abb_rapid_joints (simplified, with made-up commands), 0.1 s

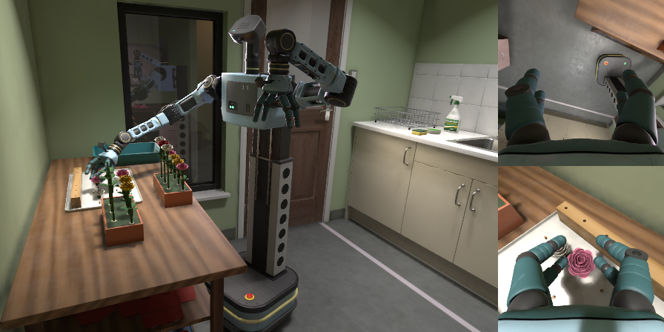R joints 31 51 -43 69 93 -23 51, 645 -354 87, 77 31 -56, 38 -93 1, 40, tips 19 -28 131, 19 29 131, -19 28 131, -19 -29 131. L joints 126 79 -99 94 -81 116 -73, 406 450 418, 0 0 -100, 0 -100 0, 112, tips 19 66 131, 19 -66 131, -19 -66 131, -19 66 131. Torso joints 750. Base. Camera 1182 1098 578, -69 -67 -29, -70 71 3
T_ROB_R: MoveAbsJ [30.9,50.8,-43.2,69.0,92.6,-22.6,51.0], v10, fine, tool0;
T_ROB_R: g_MoveTo 40.4;
T_ROB_R: Set_thumb [18.6,-28.0,131.1];
T_ROB_R: Set_index [18.6,28.6,131.3];
T_ROB_R: Set_middle [-18.6,28.1,130.6];
T_ROB_R: Set_ring [-18.6,-28.5,130.7];
T_ROB_L: MoveAbsJ [126.3,79.3,-99.0,94.3,-80.9,116.1,-73.4], v10, fine, tool0;
T_ROB_L: g_MoveTo 111.7;
T_ROB_L: Set_thumb [18.6,66.1,131.0];
T_ROB_L: Set_index [18.6,-66.1,131.0];
T_ROB_L: Set_middle [-18.6,-66.1,131.0];
T_ROB_L: Set_ring [-18.6,66.1,131.0];
Set_torso [750.5];
Set_base [0.0,0.0,0.0];

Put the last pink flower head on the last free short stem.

T_ROB_R: MoveAbsJ [33.6,55.0,-45.4,79.4,58.8,-23.8,94.2], v500, fine, tool0;
T_ROB_R: g_MoveTo 40.1;
T_ROB_R: Set_thumb [18.6,-27.8,131.1];
T_ROB_R: Set_index [18.6,28.6,131.4];
T_ROB_R: Set_middle [-18.6,22.8,129.5];
T_ROB_R: Set_ring [-18.6,-23.1,129.6];
Set_base [0.0,0.1,0.0];
